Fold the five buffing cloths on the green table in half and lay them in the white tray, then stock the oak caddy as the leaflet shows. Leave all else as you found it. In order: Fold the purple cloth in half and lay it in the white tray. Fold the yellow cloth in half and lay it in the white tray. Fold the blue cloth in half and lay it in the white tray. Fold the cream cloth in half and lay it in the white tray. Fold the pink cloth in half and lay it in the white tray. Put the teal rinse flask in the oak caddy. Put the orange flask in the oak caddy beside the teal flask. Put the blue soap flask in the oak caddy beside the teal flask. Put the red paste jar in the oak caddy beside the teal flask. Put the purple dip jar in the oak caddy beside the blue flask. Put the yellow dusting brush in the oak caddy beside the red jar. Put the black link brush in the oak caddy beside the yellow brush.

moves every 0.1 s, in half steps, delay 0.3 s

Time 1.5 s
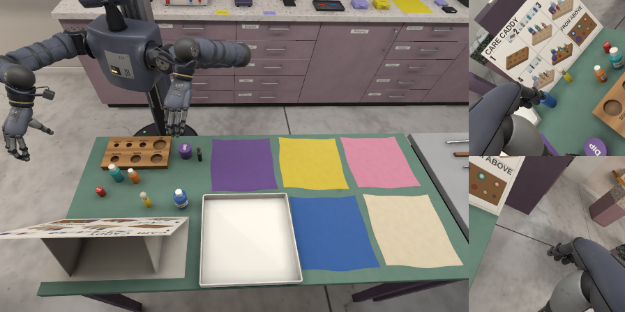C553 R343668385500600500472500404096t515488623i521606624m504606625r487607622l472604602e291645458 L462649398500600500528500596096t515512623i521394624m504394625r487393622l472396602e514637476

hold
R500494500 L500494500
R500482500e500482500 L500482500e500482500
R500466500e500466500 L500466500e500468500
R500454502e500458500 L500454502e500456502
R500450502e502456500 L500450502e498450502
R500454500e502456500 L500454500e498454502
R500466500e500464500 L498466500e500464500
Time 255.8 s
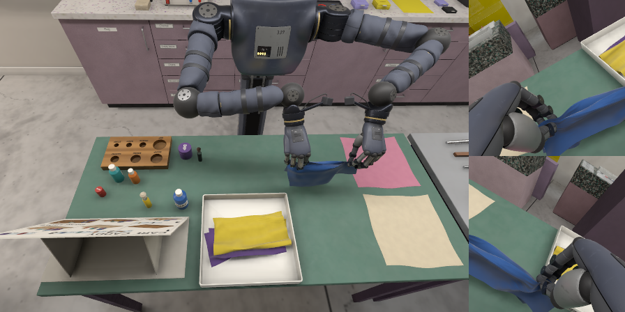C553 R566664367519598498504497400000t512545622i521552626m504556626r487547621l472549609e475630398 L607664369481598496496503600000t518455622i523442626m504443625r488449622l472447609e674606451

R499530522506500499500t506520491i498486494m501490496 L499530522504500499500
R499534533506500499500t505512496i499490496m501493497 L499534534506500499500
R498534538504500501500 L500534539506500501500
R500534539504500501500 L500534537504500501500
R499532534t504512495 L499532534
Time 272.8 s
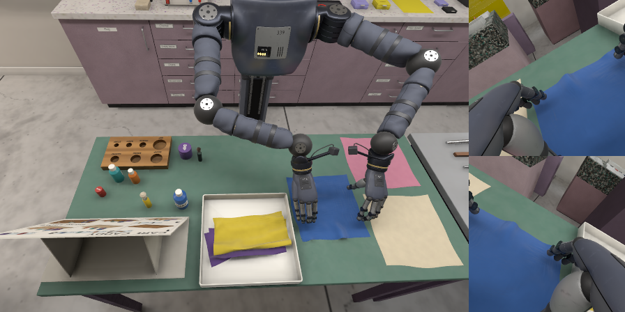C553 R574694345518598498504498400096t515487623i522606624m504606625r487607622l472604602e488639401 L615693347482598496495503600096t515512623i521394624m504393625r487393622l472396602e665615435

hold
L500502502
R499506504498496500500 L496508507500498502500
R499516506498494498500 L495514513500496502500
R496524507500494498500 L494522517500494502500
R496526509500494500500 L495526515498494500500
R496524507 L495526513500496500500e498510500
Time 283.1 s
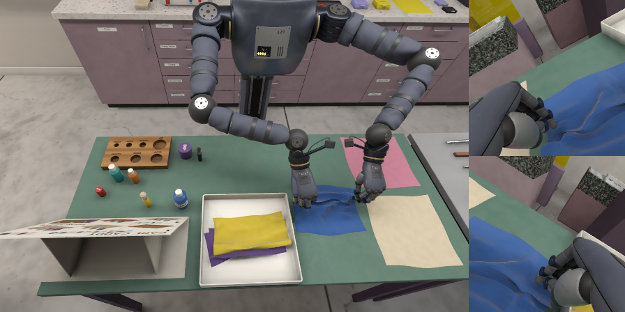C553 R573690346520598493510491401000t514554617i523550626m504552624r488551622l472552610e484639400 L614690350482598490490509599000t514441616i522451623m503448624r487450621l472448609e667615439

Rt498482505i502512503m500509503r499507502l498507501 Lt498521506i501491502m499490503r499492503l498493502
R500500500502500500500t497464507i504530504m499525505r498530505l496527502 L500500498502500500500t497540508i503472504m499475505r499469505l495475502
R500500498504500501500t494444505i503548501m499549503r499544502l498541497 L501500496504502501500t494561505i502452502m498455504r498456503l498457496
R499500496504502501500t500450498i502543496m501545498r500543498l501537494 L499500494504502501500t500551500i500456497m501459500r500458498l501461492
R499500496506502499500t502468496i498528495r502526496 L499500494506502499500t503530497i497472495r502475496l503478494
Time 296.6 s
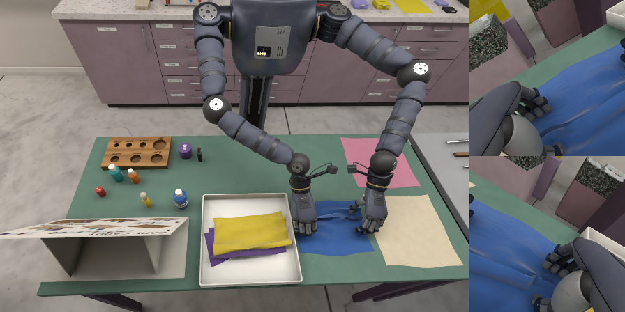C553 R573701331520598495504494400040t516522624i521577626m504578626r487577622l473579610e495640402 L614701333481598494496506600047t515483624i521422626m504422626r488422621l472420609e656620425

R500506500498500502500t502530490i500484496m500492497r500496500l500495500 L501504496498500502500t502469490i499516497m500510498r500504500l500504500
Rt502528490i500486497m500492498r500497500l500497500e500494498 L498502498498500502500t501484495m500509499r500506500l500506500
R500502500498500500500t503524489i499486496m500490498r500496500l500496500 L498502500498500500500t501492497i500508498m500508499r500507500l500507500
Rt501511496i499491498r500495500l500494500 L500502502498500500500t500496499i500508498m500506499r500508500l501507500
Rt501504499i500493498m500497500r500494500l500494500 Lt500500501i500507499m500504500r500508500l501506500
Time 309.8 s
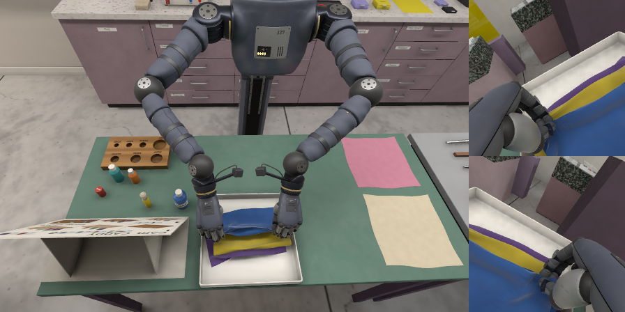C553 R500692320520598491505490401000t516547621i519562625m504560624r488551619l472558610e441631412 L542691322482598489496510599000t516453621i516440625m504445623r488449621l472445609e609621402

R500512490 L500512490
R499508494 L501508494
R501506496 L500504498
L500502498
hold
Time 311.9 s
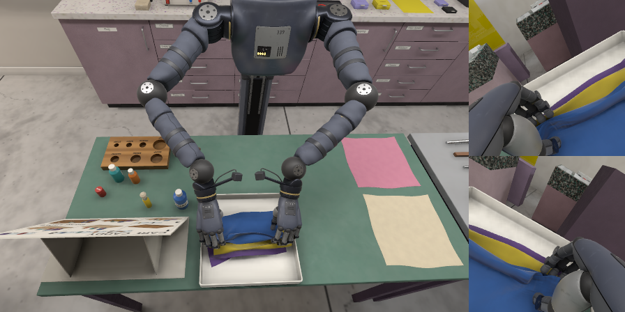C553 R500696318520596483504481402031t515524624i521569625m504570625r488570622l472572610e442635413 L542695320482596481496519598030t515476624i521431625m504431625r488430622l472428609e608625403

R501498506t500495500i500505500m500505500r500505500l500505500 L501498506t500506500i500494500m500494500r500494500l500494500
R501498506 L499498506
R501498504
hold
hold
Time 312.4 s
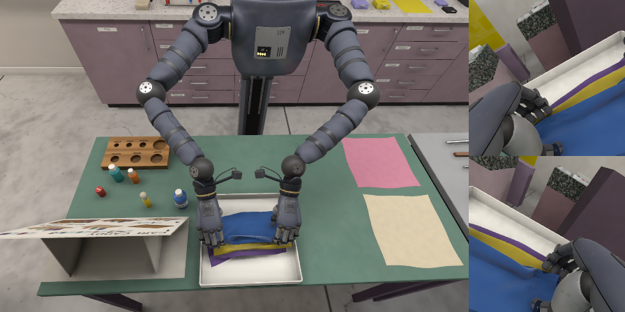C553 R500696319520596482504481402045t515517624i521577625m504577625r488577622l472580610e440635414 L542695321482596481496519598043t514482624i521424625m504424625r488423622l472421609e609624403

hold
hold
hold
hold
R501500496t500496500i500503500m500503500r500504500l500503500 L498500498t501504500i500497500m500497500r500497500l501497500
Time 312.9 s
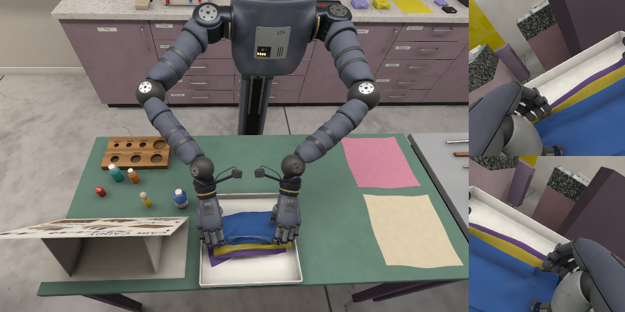C553 R500695320520596482504481402049t515515624i521579625m504579625r488579622l473581610e440636414 L542695322482596481496519598049t514485624i521421625m504421625r488420622l472418609e609624403

R502500492502500500500i500504500m500504500l500504500 L499500494
R502498492t500494500i500506500m500506500r500506500 L499500494502500500500t500506500i500494500m500494500r500494500
R501498494502500498500t501497500i500503500m500503500r500503500l500503500e506488491 L499500494504500501500t500503500i500497500m500497500r500497500l500497500
R499500494504500499500t501494500i500505500m500505500r500505500l500503500 L499498494t500506500i500494500m500494500r500494500l500496500
R500498492t500497500i500503500m500503500r500503500l500504499 L501498494502500500500t500503500i500497500m500497500r500497500l500495500
R499500494502500500500t500494500i500506500m500506500r500506500l500506498 L501500494t500506500i500494500m500494500r500494500l500496499
R501500494502500500500t500497500i500503500m500502500r500502500l500503499 L502500492502500498500i500497500r500497500
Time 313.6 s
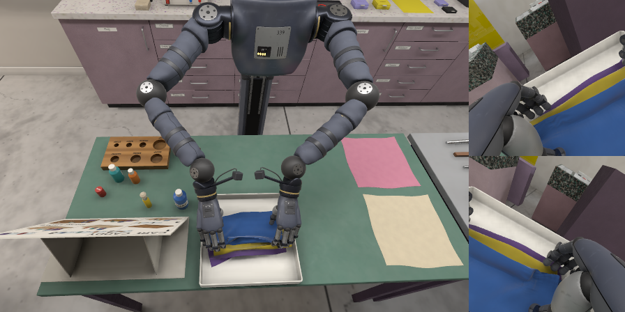C553 R500695318520597484504482402060t515510624i521584625m504585625r488585622l472586610e441634412 L542695320481597482496517598060t515491624i521416625m504416625r487415622l473415609e607624402

R502500492502500500500t500493500i500506500m500506500r500506500l499507497 L499500494t500507500i500494500m500494500r500494500l500494498
R500500492502500500500t500497500i500502500m500503500r500502500l500503499 L499498494502500500500t500504500l500497499
R500498492502500500500t500493500i500507500m500507500r500507500l500506497 L499500494504500501500t500506500i500494500m500494500r500494500l500494498
R500498492504500501500t500497500i500503500m500503500r500503500l500504498 L499500494
R499500494t500493500i500507500m500507500r500507500l499507497 L501500494502498500500t500506500i500494500m500494500r500494500l500495498
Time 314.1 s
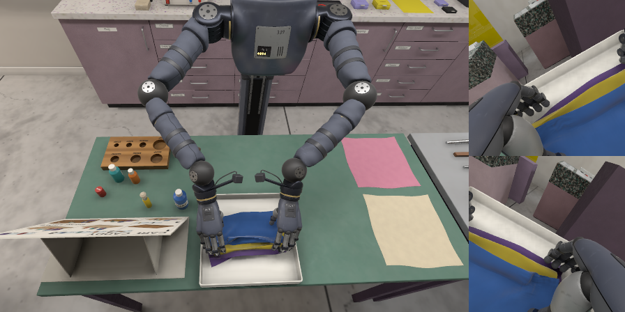C553 R500695316520597486504485401072t515503624i521591625m504590625r488591622l473592608e444633411 L542695318482597484496515599074t515498624i521409626m504409625r487409622l472408608e605624402

R501500494502500500500t500497500i500503500m500503500r500503500l499505498 L501500494l500496498
R502500492t500494500i500503501m500507500r500507500l499507497 L502500492502500500500t500505500i500495500m500494500r500494500l499495497
R500500492502502500500t500497500i500503500m500504500r500504500 L499500494t500504499i500496499l500496498
R500500492t500494499i500506499m501507500r500507500l500505497 L499500494502500500500t500505499i500496499m500495500r500495499l500496498
R501500494502500500500 L499500494504500501500
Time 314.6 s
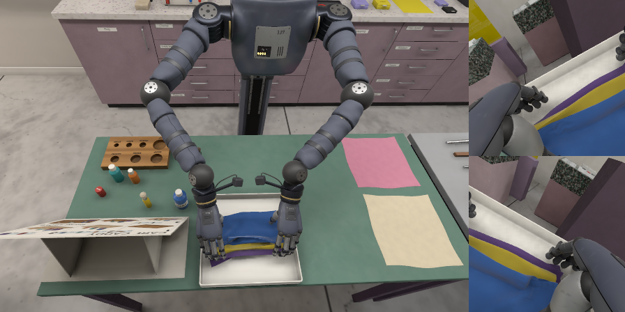C553 R500695314520597489505488401090t515494624i521599625m504599625r487599622l472598606e446632409 L542695317481597487495513599091t515506624i521400626m504400626r487400622l472401605e603624402

R501502496 L501502496
R500504498 L500504498r500499500
R500506502 L502506500
R499508504 L501508504
R499506506 L500506508
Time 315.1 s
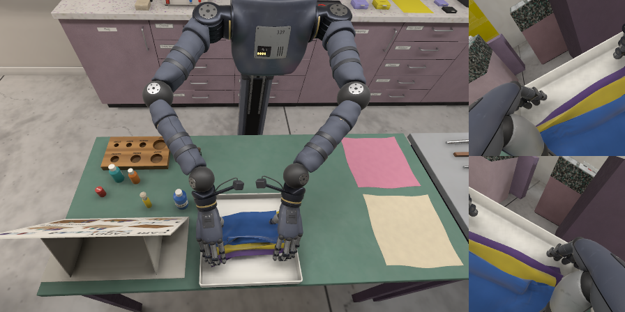C553 R500696312519598490504489401096t515488623i521604625m504606626r487607622l473602604e448632408 L542696315481598489496510599096t515512623i521395624m504394626r487394621l472396602e601625402

R500502510 L500502510
R499500512 L500500510
R499500512 L499500512
R501500513 L499500512
R500500510 L500498510
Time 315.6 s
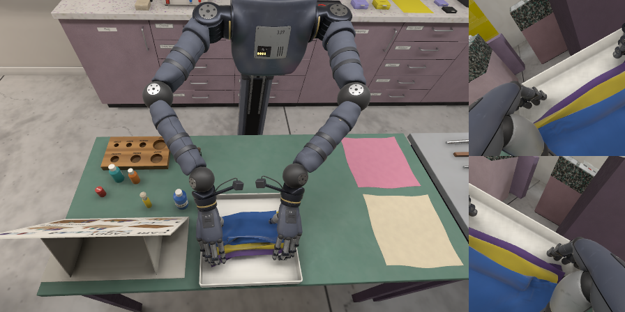C553 R500697313519598490504489401096t515488623i521604625m504607626r487607622l473602604e447633408 L542697316481598489496510599096t515512623i521395624m504394626r487393621l472396602e602626402

R501498506 L501498506
hold
hold
R500500500
hold
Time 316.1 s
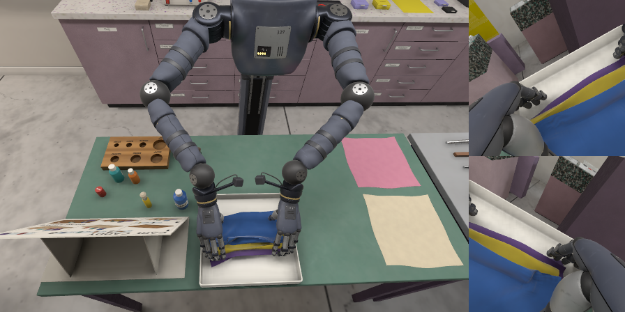C553 R500697316519598490504489401096t515488623i521604625m504607626r487607622l473602604e445633410 L542697319481598489496510599096t515512623i521395624m504394626r487393621l472396602e604625402

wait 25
L499500494
L501500488
R500502500 L500502492
R500502502 L500504500
R501502506 L499504506
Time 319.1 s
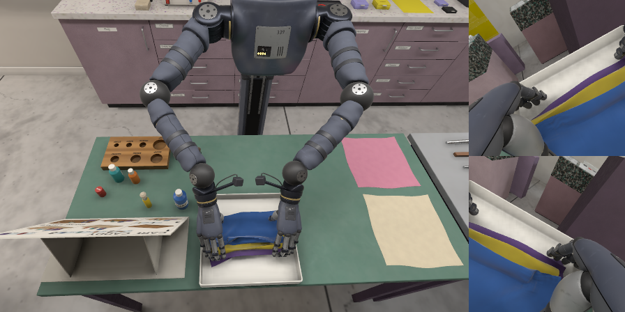C553 R500697316519598490504489401096t515488623i521604625m504607626r487607622l473602604e445633410 L542697318481598489496510599096t515512623i521395624m504394626r487393621l472396602e604625402

R500502510 L500504510
R499500512 L499502512e508492500
R499500512 L499500512
R499502512 L500498510
R498502510 L502500511
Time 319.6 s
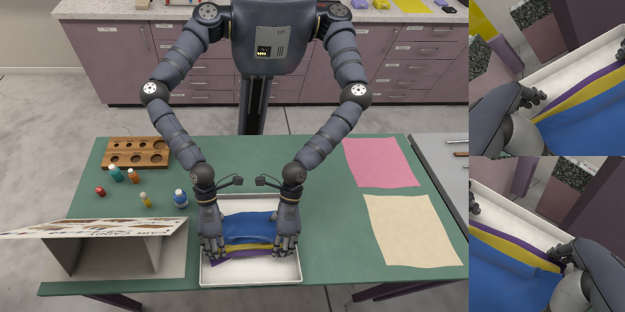C553 R500698318519598490504489401096t515488623i521604625m504607626r487607622l473602604e444633410 L542698319481598489496510599096t515512623i521395624m504394626r487393621l472396602e603626403

R499500506
L500500502
hold
hold
hold
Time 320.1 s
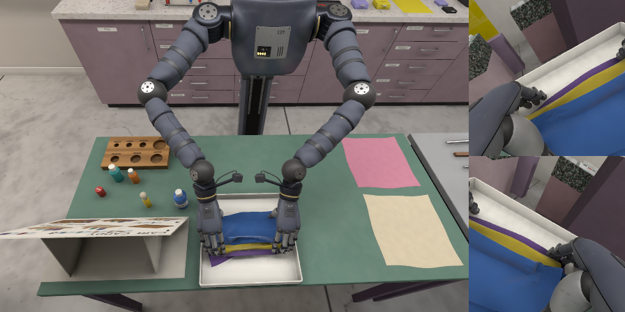C553 R500698320519598490504489401096t515488623i521604625m504607626r487607622l473602604e442634412 L542698321481598489495510599096t515512623i521395624m504394626r487393621l472396602e606625402

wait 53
R498490500t500504502i500498501m500496500r500496500l499500500 L500492500498500500500t500496501i500503501m500503500r500504500l500502501
R496482499498500500500t500510503i500497501m500498500r500493500l499498501 L500484500496500499500t500492502m500501500r500506500l500504502
R497480495496500499500t500523504i500491502m500495500 L501482496494500499500t501479504i499510502m500505500r500506500l500504502
R499484494494500499500t500505501i500496500m500496500r500496500l500498501 L501488494t500495501i500505501r500505500l500501501
R500488492492500500500i500497500m500496500r500496500 L501494494494500499500i500504500m500504500r500504500
R499494494492500500500t500494498i500499499m500495500r500496500l500498501 L501498494492500500500i500501499m500504500r500506500l500503501
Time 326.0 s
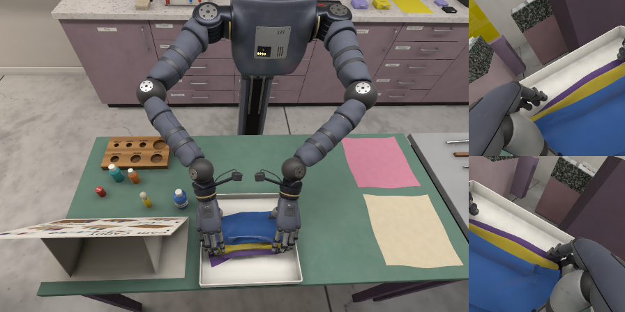C553 R499696320519597489504488401094t515494625i521602626m504604626r487602622l473599605e442633412 L542696321481597487496512599095t515507624i521397625m504396626r487398621l472399604e606624402

R501498496i500497500r500496500 L501500496i500502499m500504500l500506503
R500500498t500502499m500495499r500496500l500496502 Lt500497499i500503500m500504500r500506500
R500500498t500503500i500497500m500495500r500496500 L500500498t500494499i500504500m500505500l500505503
R500500498t500504500i500497500m499495500r500496500l500496502 L501500496i500505500m500505500r500505500l500503501
R501500496t500504500m499495501r500496500l500497501 Lm500505500r500504500l500503501
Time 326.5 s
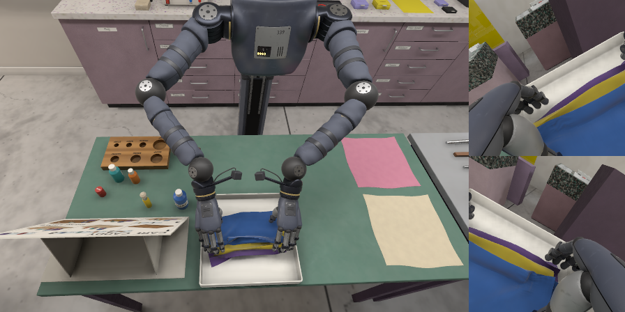C553 R499693318520597484504483402083t515498625i521595626m504597625r488596622l473595607e441633412 L542694319481597483496517598084t515503625i521405625m504403626r487406621l472403606e607624402

Rt500507500i500493500m500495500r500496500l500496501 L498502498t500496500i500504500m500505500r500506500l500506501
R500500498t500503500i500497500m500495500r500495500l499497500 Lt500496500i500504500m500505500
R500502498t500503500i500494500m500495500r500495500l499498500 L500502498t500496500i500505500m500505500r500505500l500507501
R500502498t500503500m500495500r500495500l499500499 L500502498t500496500i500504500m500505500
R500502498t500507500i500493500m500495500r500495500l499502499 L500504498t500496500i500505500m500505500r500505500l500506500
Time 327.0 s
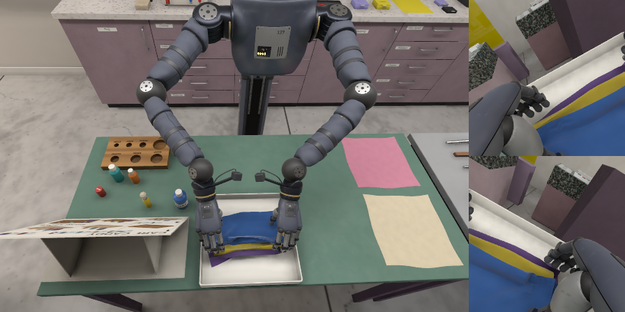C553 R499694317520597484504483402069t515505625i521589626m504589625r488589622l474587610e442633412 L542695318481597483496517598070t515495625i521411626m504410626r487414621l472411609e606624402

R500502498t500509500i500497500m500495500r500495500l499503498 L500502498t500496500i500505500m500505500r500504500
Rt500503500i500496500m500495500r500495500l499504498 L500502498t500496500i500505500m500505500
Rt500503500i500496500l499508498 Lt500496500i500504500m500504500
Rt500507499i500495499m500497499 Lt500496500i500502500
Rt500502500i500497500m500497500r500497500l499504499 Lt501491499i500505499m500503499r500503500l500502500
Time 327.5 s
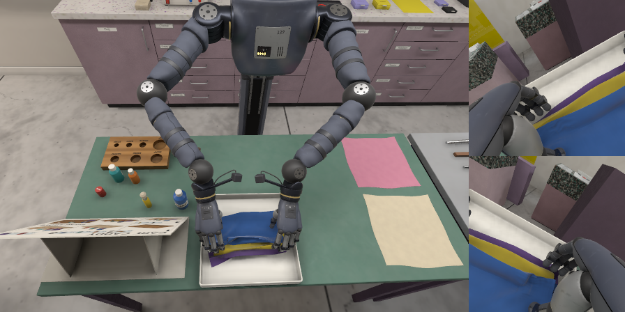C553 R499694316520597484504483402054t515513625i521582626m504581626r488582622l474582611e442634412 L542696318481597483496517598056t515490625i521419625m504418626r487420621l472419609e605625402

R500500500i500499500m500499500r500497500l500491500 Lt500498500i500503500m500504500
Rt501510499i500493500m500497500l500489500 L500500500t500492499i500505499m500503499r500503500
Rt500502500i500498500m500498500l500501499 Lt501480496i500511499m500507499
Rt500510498i500494499m500496499l499499499 Lt500494500i500503500m500502500
Rt499496500i500502500m500499500l500497500 Lt500506501i500496501m500499501
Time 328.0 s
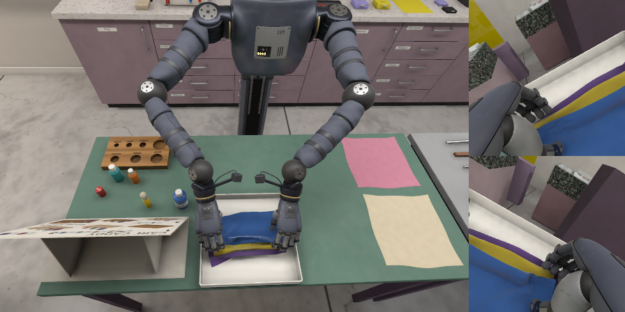C553 R499694316520597484504483402046t515516625i521577626m504577625r488577622l473582610e442634412 L542696318481597483496517598043t515482624i521425625m504424625r487423621l472421609e605625402

Rm500501500l500495500 Li500493501
hold
Rt500499500i500499500m500501500r500496500l500497500 Lt500501500i500501500m500501500r500503500l500504500
Rt501508499i500495499m500498500 Lt500493499i500504499m500502499
Rt500503500i500496500m500497500l500498500 Lt500496500i500503500m500504500l500504500
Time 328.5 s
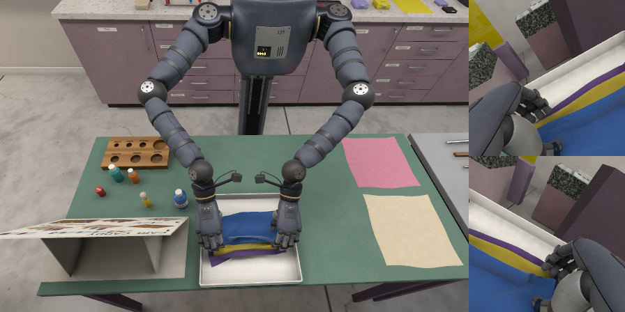C553 R499694316520597484504483402040t515519624i521575625m504575625r488576622l473578609e442634412 L542696318481597483496517598040t515480624i521425625m504425625r488424621l472421609e605625402

R500500500502500500500t500503500i500496500m500496500r500496500l500496500 L500500500502500500500t500494500i500503500m500502500r500504500l500504500
R500500500504500501500t500502501i500496501m500496501r500495500l500496500 Lt501485497i500508499m500505499r500506500l500505500
Ri500496500m500496500r500495500l500496500 L500498500502500498500t500497500i500505500m500505500r500505500l501505500
R500500498502500498500t500503500i500495500m500495500r500495500l500496500 L502498498504500499500t500499500i500504500r500505500l501506500
R500498498502500498500t500504500i500495500m500494500r500496500l500495500e504490493 Lt499502502i500502501m500504501r500504500
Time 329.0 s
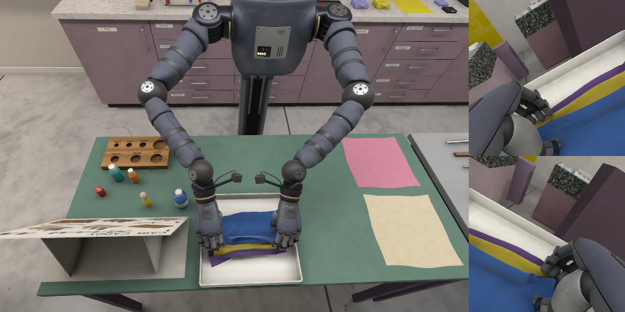C553 R499694316520597485504484401033t515523624i521570625m504572625r488571622l473574609e443634411 L542696318481597483496516599032t515475624i521429625m504428625r488429621l472427609e605625402

R500498500502500500500t500504500i500495500m500495500r500495500l500495500 L500500500502500500500i500504500m500505500r500505500l500505500
R500498500502500500500t500504500i500495500m500495500r500495500l500495500 L500500500502500500500t500498501i500504500m500505500r500505500l500504500
R500500502504500501500t500504500i500494500m500495500r500494500l500495500 L500500500502500500500t500496500i500505500m500505500r500505500l500504500
R500500500t500504500m500495500l500495500 L500500500504500501500t500495500i500504500m500505500r500505500l500504500
R500500500502500500500t500504500i500494500m500495500r500494500l500495500 Lt500494500i500505500m500505500r500505500l500504500
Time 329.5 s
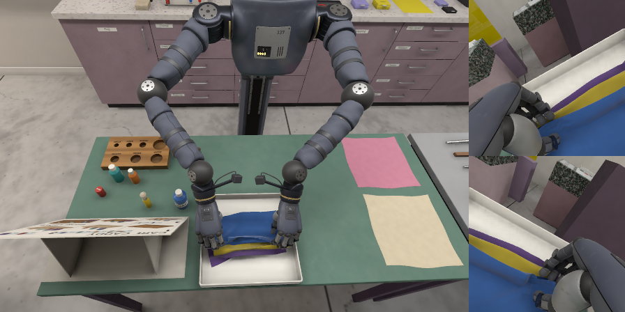C553 R499694316520597487504486401020t515528624i521563626m504564625r488563622l473567609e443632410 L542696317482597486496513599019t515470625i521436625m504436625r488437621l473435609e604625402

R500500500504500501500t500504500i500494500m500495500r500494500l500494500 L500498500502500500500t500495500i500505500m500505500r500505500l500504500
Rt500505500i500493500m500495500r500494500l500494500 Lt500495500i500505500m500505500r500505500l500504500
Rt500505500i500493499m500494500r500494500l500494500 L500498500502500500500t500495500i500505500m500505500r500505500l500504500
Rt499505500i500493498m500494500r500494500l500494500 Lt500495500i500505500m500506500r500505500l500505500
Rt499505500m500494500r500495499l500494500 Lt500494500i500505500m500506500r500505500l500505500
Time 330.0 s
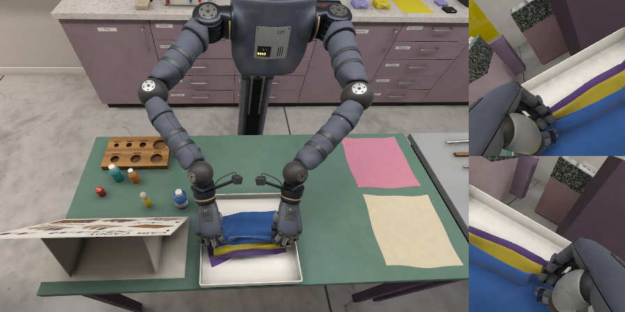C553 R500694316519598490504489401006t516534624i521554626m504557626r488554622l473558610e444631410 L542696317481597488496511599005t515463625i521443626m504443626r488444622l472442609e604625402

Rt500505500m500494500l500495500 Lt500494500i500506499m500506500r500505500l500505500
Rt500507500 Lt500494499i500506498l500505500
Rt500508499 Lt501487495i499509497m500504498
Rt500508499m500499499 Lt503472488i498516493m501508495
Rt502517493i499492497m501495497 Lt505460479i497523488m501511493
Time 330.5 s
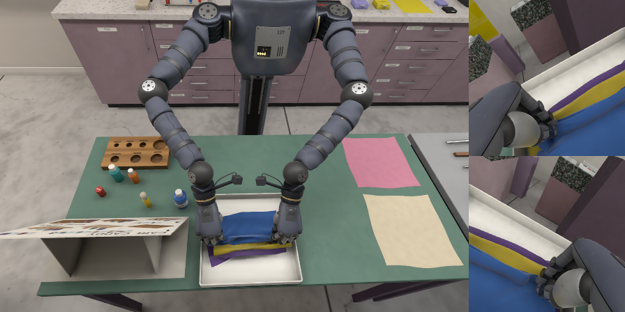C553 R499694316519598490504489401000t515539625i521549625m504548626r488547621l473550610e444631410 L542696317481598489496510599000t515459626i521448626m504451626r487452622l472449609e603625402

Rt504531485i498484493m501491495 Lt506459478i496525488m502512494
Rt506542477i497476488m501488493 Lm501512493
Rt505539478m501489493
Lt507464479m502511494
hold
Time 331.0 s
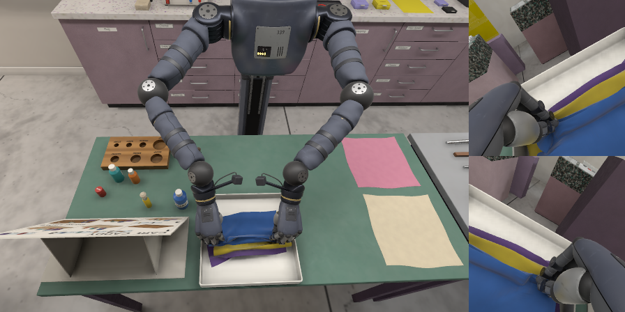C553 R499694316519598490504489401000t515546624i521552626m504546625r488547621l473549610e444631410 L542696317481598489496510599000t514451624i523449626m504453626r487453622l472452609e603625402

hold
Ri496474487 Lm501511493
hold
hold
hold
hold
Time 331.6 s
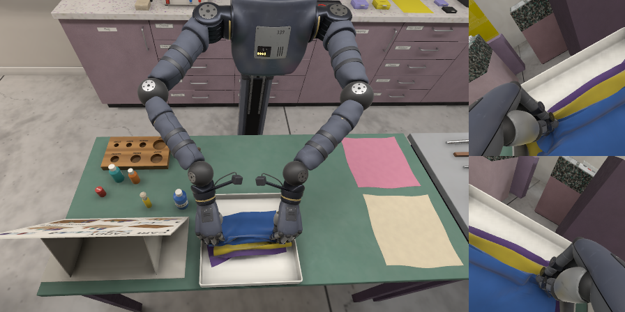C553 R499694316519598490504489401000t515548624i522552626m504546625r488547621l473549610e444631410 L542696317481598489496510599000t514450624i523450626m504453626r487453622l472452609e603625402

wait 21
R502496502 L500496502
R501490504 L499492504
R499486504 L501488506
R499484506 L501484506
R500482508 L501482506e505480495
R500480508 L500480508e507480495
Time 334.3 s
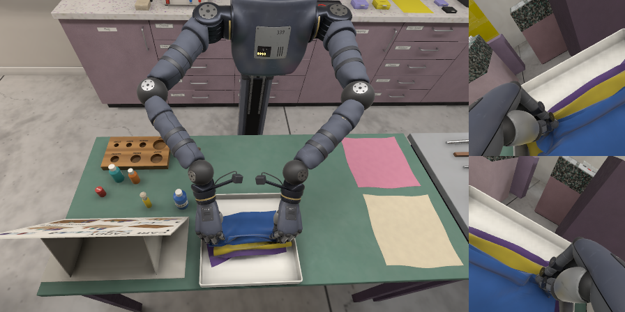C553 R499693317519598490504489401000t515548624i523551626m504546625r488547621l473549610e444631410 L542695318481598489496510599000t514450623i522450626m504453625r487453622l472452609e604624402

R500482508 L498480508
R501484506t500495501i498499499m500504500r500504500l500503500 L500484508
R501488504l500504500 L501488504
R499492504t500495500i499499499m499504500 L502492502t501507501i499499500m500497500r500496500l500496500
R500496502t500504497i500494498m499501500 L500496502t500507500m500496500
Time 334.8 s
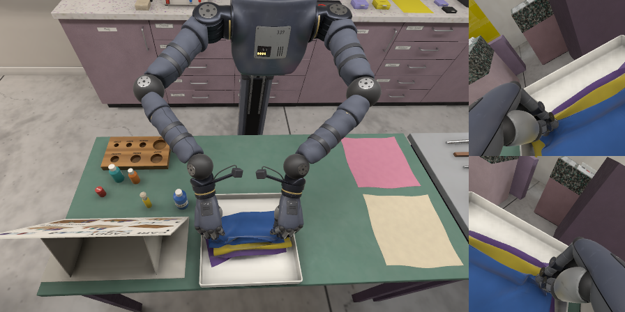C553 R499688319519598490504489401000t515548624i523552626m504546625r488547621l473549610e441629411 L542690320481598489496510599000t514450623i522450626m504453625r487453622l472452609e607620402

Rt500504498i500495499 Lt500507500i500499500m499497501
Rt500503499i500496499 Lt499503499i500503499l500498500
Rt500502499 Lt500501499m499498501
Rt500501499i500497499 Li500503499
Rt500502499
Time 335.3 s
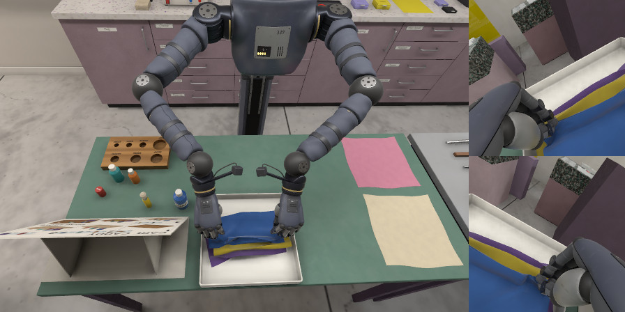C553 R499687319519598490504489401000t515545623i522553626m503549625r488551621l473553610e440628411 L542688321481598489496510599000t514454622i523447626m503452625r487449622l472448609e608619402

hold
R502498500t499492502i500506502m499510503r499509503l497508502 L504498501t499510503i501494502m498489504r499490503l498492502
R502496500t499467504i502529503m497533505r498531505l495528502 L510494502t499532505i502471504m498466506r498467505l495473502
R503492503502500498500t499452501i501548499m500552501r499544503l497542496 L522488503t498553501i501453500m499453503r499454502l499457496
R503490503t501453497i500545496m502540499r501542498l500537492 L534484505t501546498i500460497m501459498r501457497l502465494
R505488503502500500500i498528494r502526496l503523492 L545484508502500498500t501530495i498473495m502477496l503479494
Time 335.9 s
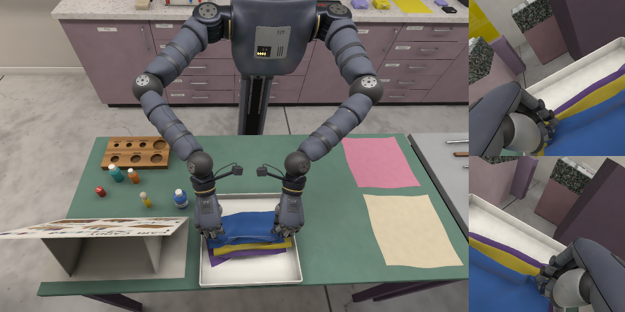C553 R499687319519598490504489401000t514540624i523555627m503555626r487556623l471558611e440628411 L542688321481598489496510599000t513459623i524445627m502445627r487444624l471442610e608619402

R507488506i498510497m501510497r501513496l503512494 L549484509t502513497i497486496m502487496r501488496l503491496
R507490506 L554488508502500500500t501505499l501494497e547480510
R505492505502500500500t501500500i499500500 L556496508l501495497
R505490505m500502500 L558500508502500500500t501499500i499498499m501499499
R507490506 L558500507504500501500
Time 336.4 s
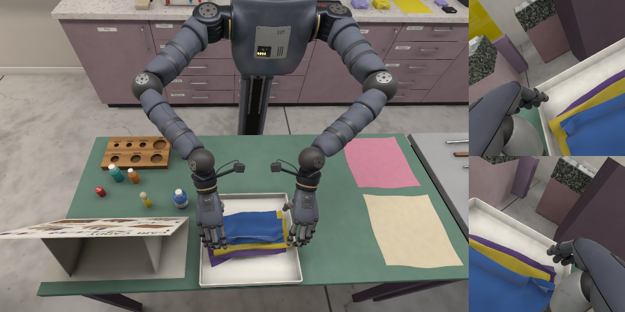C553 R501684320519598492504491400096t515488623i522606624m504603626r487605622l471603603e440627411 L553684322481598490496509599096t514512622i522398625m503396626r487394622l472399604e618616403

R507492504 L560500505
R509492504 L560500507
R509492506 L562502507e541492517
R509492506 L562502505502500498500e535488516
R507492506502500500500 L562502505e535492518
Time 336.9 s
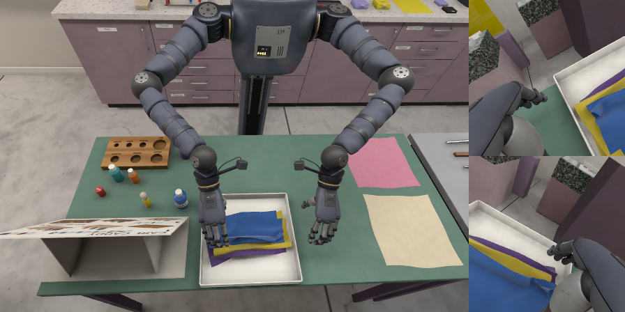C553 R502682321519598493504492400096t515488623i521606624m504607625r487607622l472602604e440626411 L569684324481598492495508600096t515512622i521398626m504394625r487393621l472395602e630614407

R507492506 L560502505
R509496506 L562504507502500500500
R509496506 L562504507
R509494506 L560502505
R507494506 L558502505
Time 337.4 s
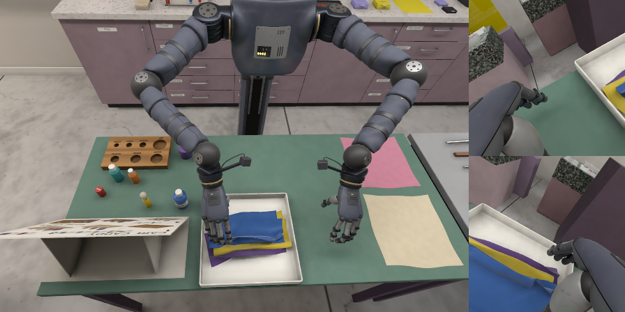C553 R505680323519598493504492400096t515488623i521606624m504607625r487607621l472602603e440625410 L586685326481598493496507600096t515512622i521398626m504394625r487393621l472395602e641612412

R507496506 L558504505502500500500e526494520
R507496504502500500500e503494497 L558504507e524492520
R507496504e503492497 L560506505e522496521
R509496504e502494498 L562510505
R511500506 L562514507502500500500
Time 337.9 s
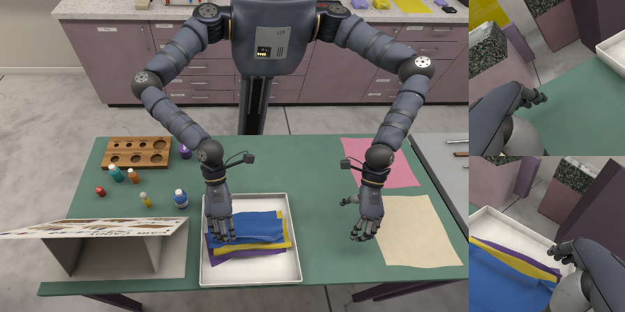C553 R507679324519598494504493400096t515488623i521606624m504607625r487607621l472602603e440625410 L603686327481598494495505600096t515512622i521398626m504394625r487393621l472395602e650612418

R509496506502500498500 L560512507
R507496506 L558514505
R507496504 L556516506
R507498504 L552518505
R505498503 L546518504502500498500
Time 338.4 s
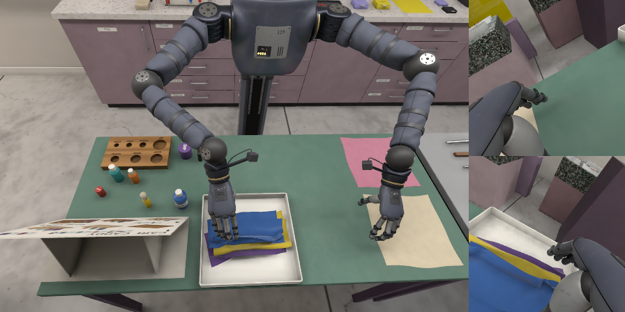C553 R509678326520598495504494400096t515488623i521606624m504607626r487607621l472603603e441624409 L619689329481598495495504600096t515512622i521398626m504394625r487393621l472395602e656612424

R506500501 L536520504
R504500501 L530520502
R504500501 L524520501
L518520500t500500501
R502500500 L510516500
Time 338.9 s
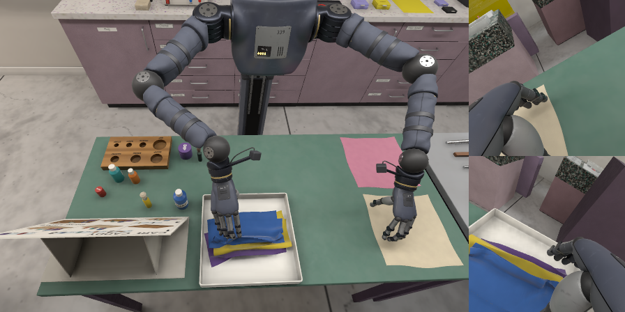C553 R511677326520598495504494400096t515488623i521606624m504607626r487607621l472603603e442624409 L632694330481598496496503600096t515512622i521398625m504394625r487393621l472395602e659616427

L504510501
hold
R500500500 L500500500
hold
hold
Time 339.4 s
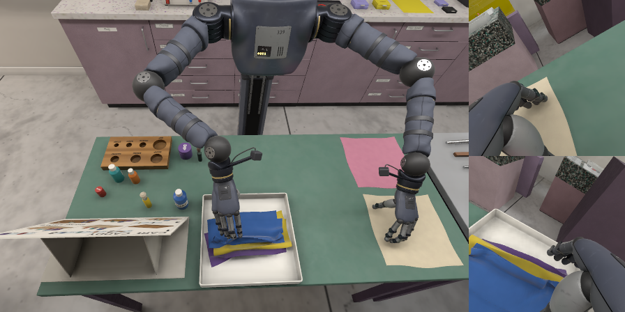C553 R512677326520598495504494400096t515488623i521606624m504607626r487607621l472603603e442624409 L635698330481598496496503600096t515512623i521398625m504394625r487393621l472395602e659619428

hold
hold
L500500500
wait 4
L500508502
L500514502
L500516500
L500514498e495502497
L500510500
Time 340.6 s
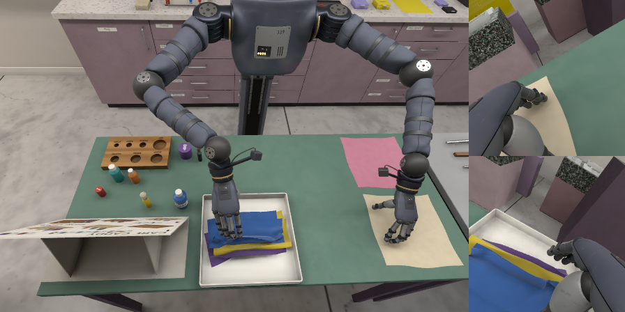C553 R512677326520598495504494400096t515488623i521606624m504607626r487607621l472603603e442624409 L635699330481598496496503600096t515512623i521398625m504394625r487393621l472395602e658619428

L498506500
L492506500
L485506501
L477506501
L473506502
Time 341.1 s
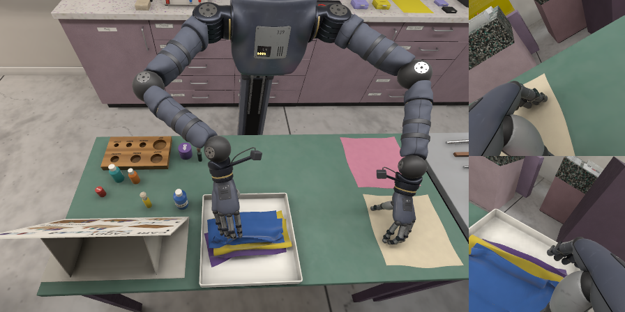C553 R512677327520598495504494400096t515488623i521606624m504607626r487607621l472603603e442624409 L635702330481598496495503600096t515513623i521398625m504394625r487393621l472395602e657620427

L469506503m501501501
L465504503m501501501
L463506502t504499501
L461506502e488494487
L459506501t504498501e488492489
